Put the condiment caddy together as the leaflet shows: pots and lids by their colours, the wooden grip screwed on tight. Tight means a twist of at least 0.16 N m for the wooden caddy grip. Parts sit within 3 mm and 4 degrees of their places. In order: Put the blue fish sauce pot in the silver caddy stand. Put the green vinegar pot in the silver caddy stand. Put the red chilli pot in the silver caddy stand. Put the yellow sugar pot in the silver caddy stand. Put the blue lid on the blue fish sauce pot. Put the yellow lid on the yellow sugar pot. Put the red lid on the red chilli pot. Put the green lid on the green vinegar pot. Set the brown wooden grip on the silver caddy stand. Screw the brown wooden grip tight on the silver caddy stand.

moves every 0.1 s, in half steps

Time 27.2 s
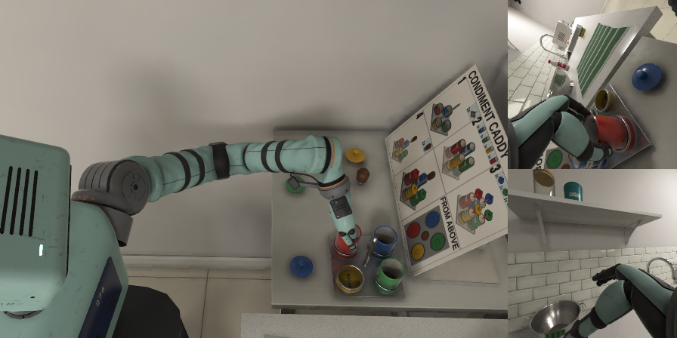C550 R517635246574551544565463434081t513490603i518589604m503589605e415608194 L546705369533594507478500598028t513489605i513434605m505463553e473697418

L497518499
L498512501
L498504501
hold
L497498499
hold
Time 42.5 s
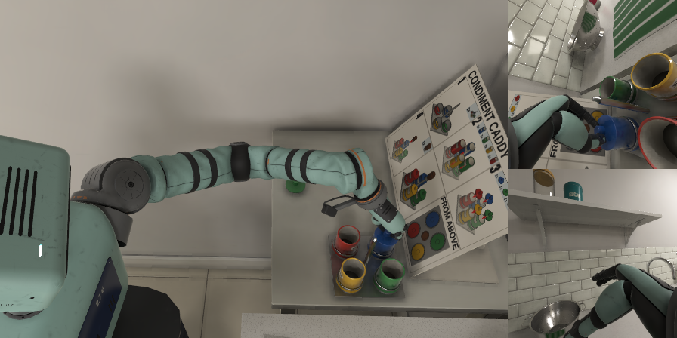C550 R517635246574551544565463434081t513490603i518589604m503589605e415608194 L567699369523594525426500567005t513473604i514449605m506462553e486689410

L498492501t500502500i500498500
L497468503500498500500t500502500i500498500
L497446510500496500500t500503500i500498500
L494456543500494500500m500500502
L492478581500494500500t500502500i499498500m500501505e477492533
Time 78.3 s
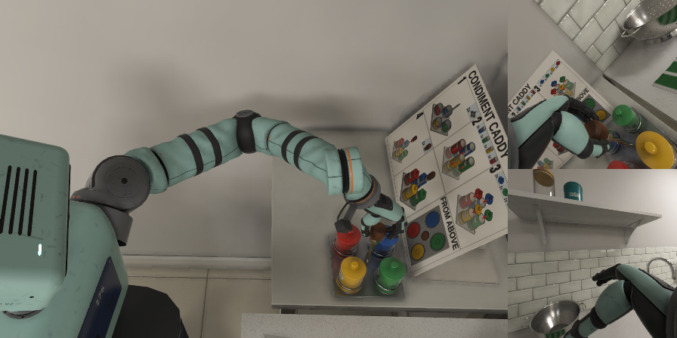C550 R517635246574551544565463434081t513490603i518589604m503589605e415608194 L557684359499600500400499490031t513483605i520439605m505439605e491668414

L498496501499394498500t499492498i500503499m500503499e536448462
L498494501501416497500t500497500i500503500m500504500
L498494501502448499500t500496499i500502500m500502500
L498494501500492500500t501492498i500504499m500503499
L498496501498532501500t501488497i499505499m500504498
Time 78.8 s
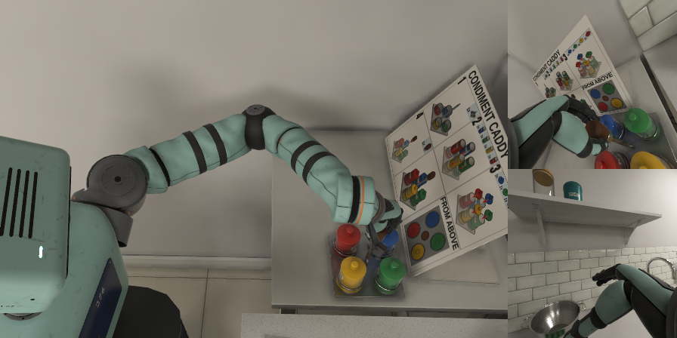C550 R517635246574551544565463434081t513490603i518589604m503589605e415608194 L557683359500600500415500447025t513479604i520442605m505440605e497658407

L496498502499570503500i499504499e478558526
L496498502500596500500m500505499
L499498503499608498500t500490498i500504499
L499496503500610500500
L500496500500610500500e487540501
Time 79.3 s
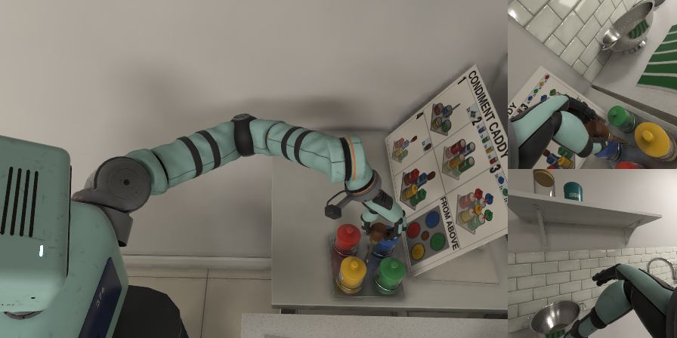C550 R517635246574551544565463434081t513490603i518589604m503589605e415608194 L556683359499600501407499537025t514479604i520442605m505441605e490672415

L500498500498610501500
L500498500498610501500e517516472
L500498500498610501500
L500498500498610501500
L499496498498606501500t497489498
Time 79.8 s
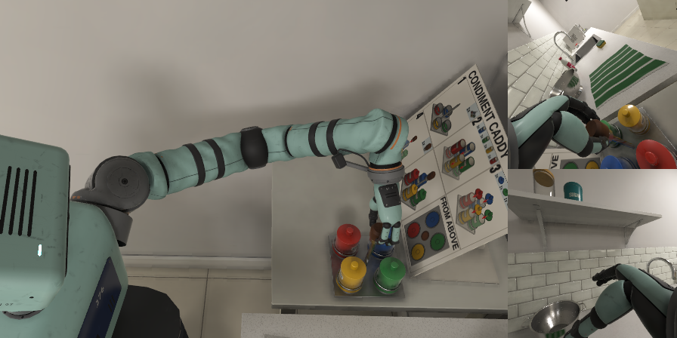C550 R517635246574551544565463434081t513490603i518589604m503589605e415608194 L556683360500600500484500599024t515479604i521442605m505442605e495674407

L501496497500584500500
L501496497500556500500
L498496496500528500500t496490498m500503499
Lt496492498i499503500
Lt496493498m500502499
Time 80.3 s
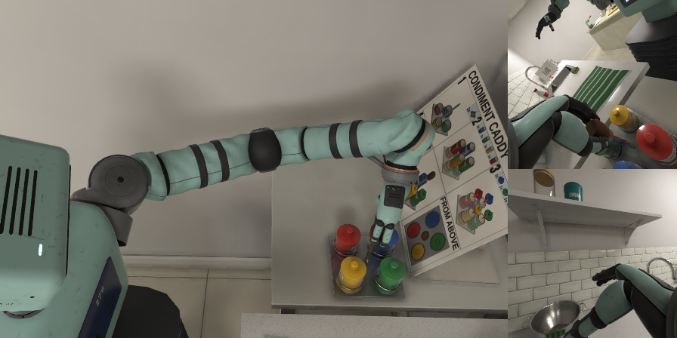C550 R517635246574551544565463434081t513490603i518589604m503589605e415608194 L557683360500600500520500598025t514480605i520442605m505441605e500667400

Lt496494498i499502500
L499498498m501501499
hold
Lt497494499
L497496499
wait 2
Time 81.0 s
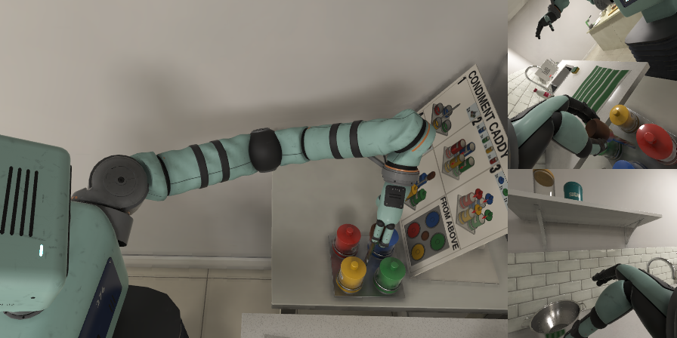C550 R517635246574551544565463434081t513490603i518589604m503589605e415608194 L557684360500600500520500598026t511480605i520441605m506441605e500668400

Lt501494499
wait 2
L499496498500482500500t501496499i500502499m500501500
L498496496500458500500t500498500i500501500
L497496497500428500500t499500500i500499500m500499500
L496496500500402500500t500501500i500498500m500498500
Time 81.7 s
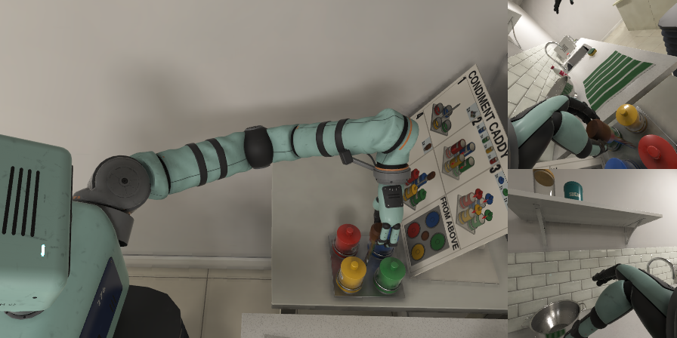C550 R517635246574551544565463434081t513490603i518589604m503589605e415608194 L557684359500600501479499598028t510482605i520441605m506441605e496671406

L496496500500392500500t501501500i500497500m500497500e460524551
L496496500500390500500t501502500i500497500m500497500
L497496499499392498500t501503500i500497500m500497500e478492531
L499496498499392498500m500499500
L499498498499392498500t501501500
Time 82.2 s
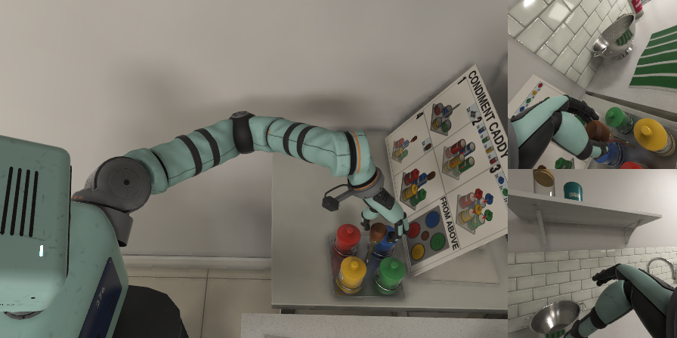C550 R517635246574551544565463434081t513490603i518589604m503589605e415608194 L557683359499600501405499531035t511485605i520437605m506437605e489671416

L497498499499390498500t502495500i500503500m499502501e521460483
L497496499498390501500t502494500i500505500m499504501
L497494499500394500500i500505500
L498496501502418499500i499501500m500501500
L498494501502448499500t501493498i499501499m500502498
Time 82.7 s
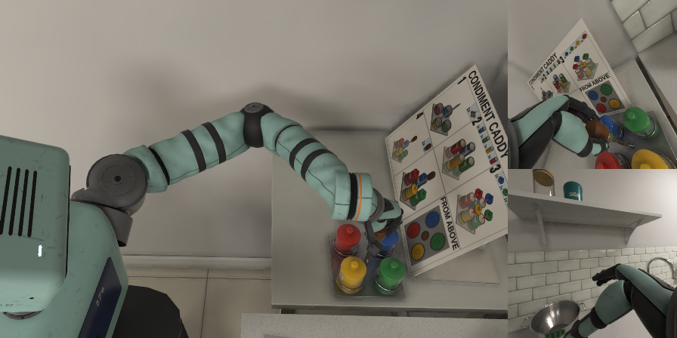C550 R517635246574551544565463433081t513490603i518589604m503589605e415608194 L557684359500600500416500446027t512481605i520441605m505440606e496658408

L498496501500490500500t501489497i499503499m500504498
L498496501500532500500
L496496502498570501500t501489497i500505499m500505499e477556529
L497498503498596501500t500490498
L499498503500608500500
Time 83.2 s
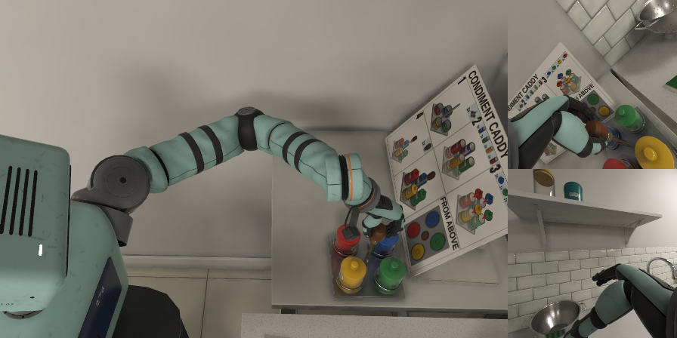C550 R517635246574551544565463434081t513490603i518589604m503589605e415608194 L556683359499600500400499496025t514479604i520442605m505441605e492665413

L500496500499610498500
L500496500497610499500m500504499e487542505
L501498502498610501500
L500498500500610500500
L500496500500610500500e532504457
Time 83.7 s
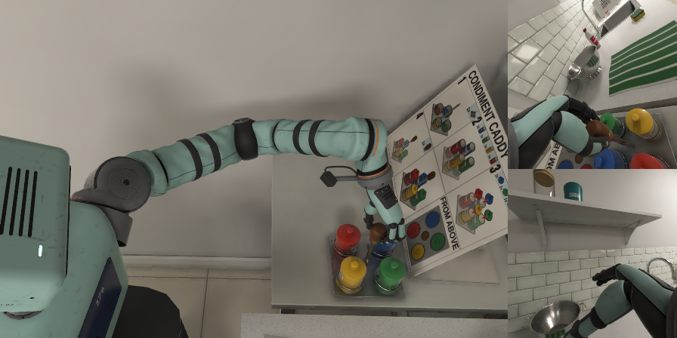C550 R517635246574551544565463434081t513490603i518589604m503589605e415608194 L556683360500600501446499584025t515479605i520443605m505442605e490674414

L500496500498610501500t497489497i499503500m500503499
L501496497498606501500
L501496497500584500500
L498496496500554500500t497492498i500503499m500502499
L498496496500510500500t499498500i500501500m500501500
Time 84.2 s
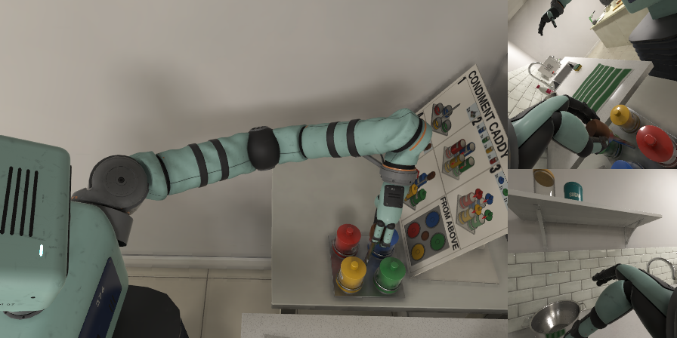C550 R517635246574551544565463434081t513490603i518589604m503589605e415608194 L557683360500600500516500599025t515480604i520442605m505441605e499668401

L498496496501468502500t500501500i500499500m500499500
L499496498501430502500t500501500e471530535
L497498499500402500500t500501500i500498500m500497500
L496496500500392500500t501501500i500497500m500497500
L496496500499392498500t501502500i500497500e466506544
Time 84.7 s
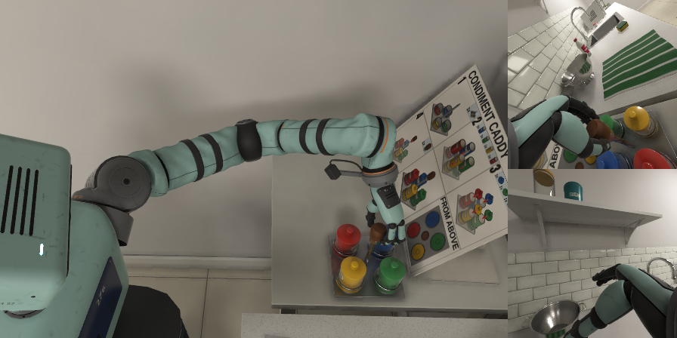C550 R517635246574551544565463434081t513490603i518589604m503589605e415608194 L557683360499600501441499581031t514483605i520439605m505438605e492673412

L497496497499392498500
L497498497500390500500t500502500e493480516
L499496498500390500500t499501500
L499496498499392498500t498496500i500503500m500502501
L498496501499392498500t498494500i500505500m500504501
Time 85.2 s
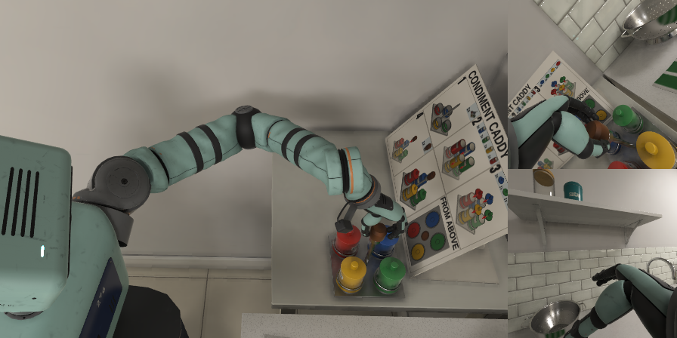C550 R517635246574551544565463434081t513490603i518589604m503589605e415608194 L557684359499600500400499490031t514483605i520439605m505439605e491666415

L496496502499394498500m500505500
L498494501500416500500t500496499i500502500m500502499
L499494498500448500500t501492498i499502499m500502498
L497496499500492500500t501489497i499504499m500503498e506502489
L496496502500532500500
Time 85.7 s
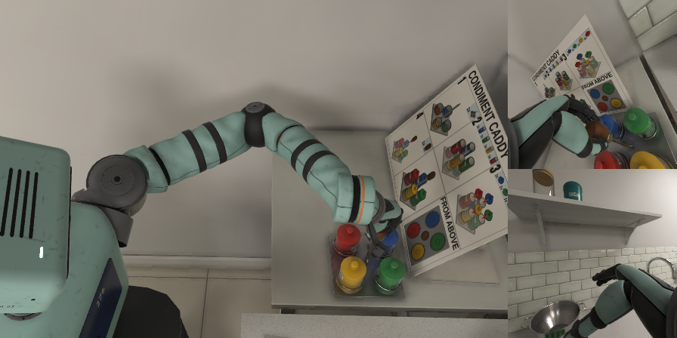C550 R517635246574551544565463434081t513490603i518589604m503589605e415608194 L557683359500600500415500448025t513479604i520442605m505440605e497656408

L497498503500570500500t501490498i500505499m500506499
L499498503500596500500
L498496501500608500500
L498498501500610500500i499504499e474550521
L499498503498610501500
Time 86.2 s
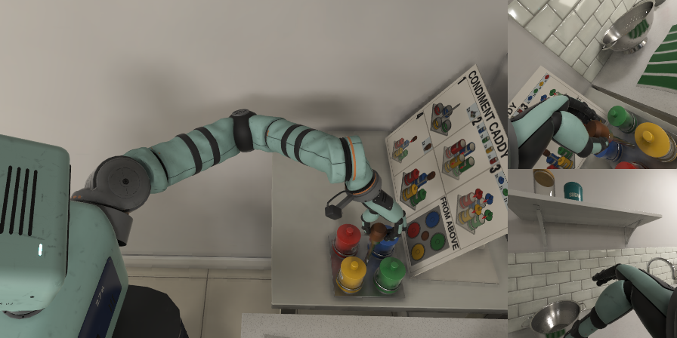C550 R517635246574551544565463434081t513490603i518589604m503589605e415608194 L556683359499600501407499536024t514479604i520443605m505442605e489669416

L500496500498610501500
L500496500497610499500e517520472
L500498500497610499500t498490497m500503499
L500498500500612500500
L499496498500606500500t497491498i500503499
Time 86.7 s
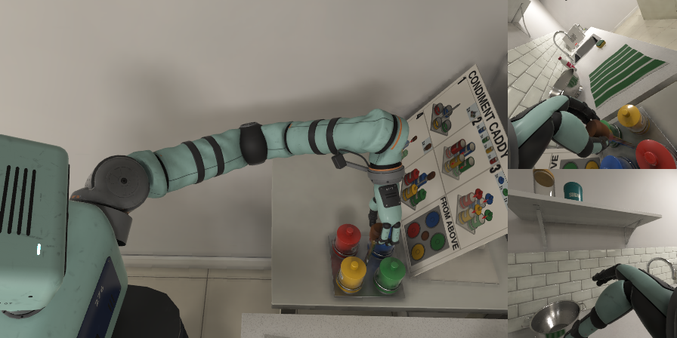C550 R517635246574551544565463434081t513490603i518589604m503589605e415608194 L556683360500600501484499599025t515479604i520442605m505442605e494672408

L501496497498584501500t497490498i499504499
L501496497498554501500t497492498i499503499
L499496498500510500500t499497500i500501500m500501500
L498496496502468499500t500501500i500499500m500499500e491518515
L497496499502430499500t500501500m500498500
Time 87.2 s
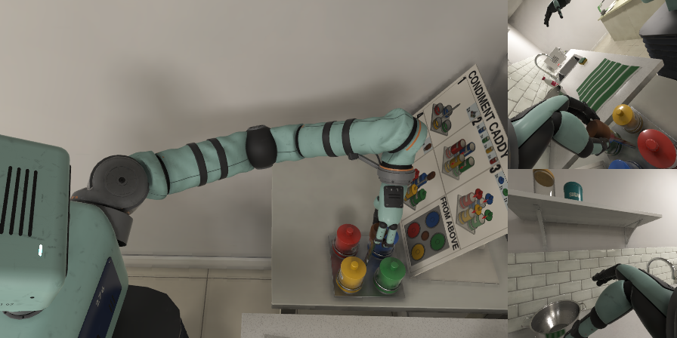C550 R517635246574551544565463434081t513490603i518589604m503589605e415608194 L557683359500600501497499600028t514482605i520442605m505441605e498669403

L497496499500404500500t500501499i500498500m500497500
L497496499497394499500t501501499i500497500m500497500e459524549
L496496500497392499500t501501500m500497500
L496496500500390500500
L497498499500390500500e493476516
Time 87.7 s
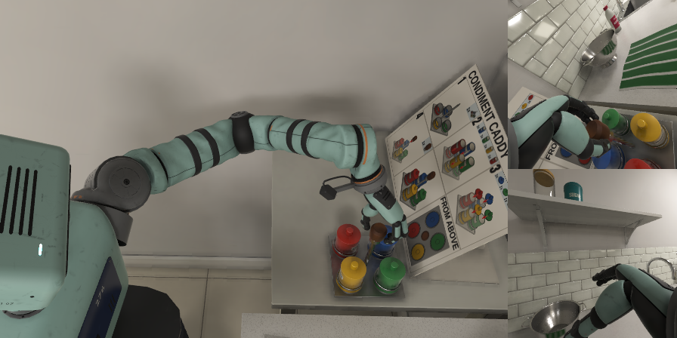C550 R517635246574551544565463434081t513490603i518589604m503589605e415608194 L557683360499600501413499550033t515483604i520438605m505437605e489671416

L499496498499392498500t499501500i500499500
L499498498499392498500t498497500i500502500m501502500
L497496499500390500500t498495500i500504500m501505500
L497496499500394500500
L498494501502418499500t499498500i499500500m500501500
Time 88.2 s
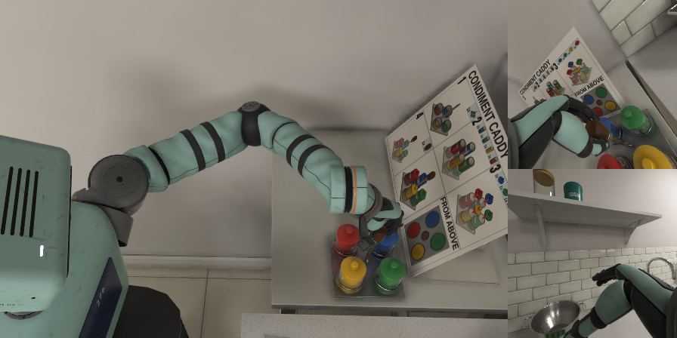C550 R517635246574551544565463434081t513490603i518589604m503589605e415608194 L557684359500600500411500454027t513481605i520441605m506440605e495659411

L498494501502444499500t500494499i499501500m500502499
L498496501500470500500t501490498i499503500m499504499
L498496501i500504499
Lt502489498i500505499m500506499
Li500505499m500506498
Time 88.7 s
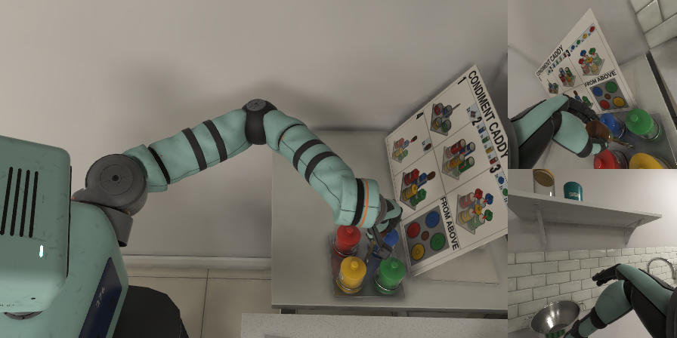C550 R517635246574551544565463434081t513490603i518589604m503589605e415608194 L557683359500600500421500439025t512479604i520442605m505441605e498653406

L498496501500504500500e500512500
L498496501500520500500t502489497e495526509
L498496501500540500500m500504498
L496498502500570500500t501491498i499503499m500504499
L498498501498596501500
